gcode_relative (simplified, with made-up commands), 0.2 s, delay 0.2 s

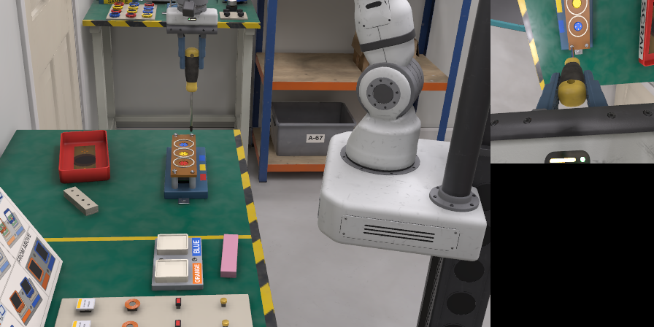R 499 -113 238, 1 0 -100, 96 27 0, 31. Base. Camera 135 1241 691, 15 -88 -45, -98 -19 4

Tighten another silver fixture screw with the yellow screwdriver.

G91 G1 X0.6 Y1.1 Z-0.7 A0.0 B0.0 C24.6 S0.5
